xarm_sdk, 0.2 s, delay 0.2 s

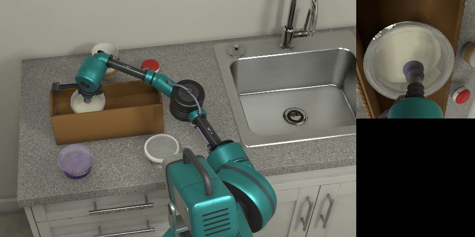R 653 -242 125, 38 -18 -91, 78 -47 42, 0. Camera -336 626 1427, 40 -55 -73, -81 -59 0
arm.set_servo_cartesian([653.5, -241.5, 125.0, 155.2, -2.0, 59.8])
arm.set_gripper_position(0)

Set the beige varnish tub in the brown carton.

arm.set_servo_cartesian([653.7, -241.0, 111.3, 154.8, -1.9, 59.9])
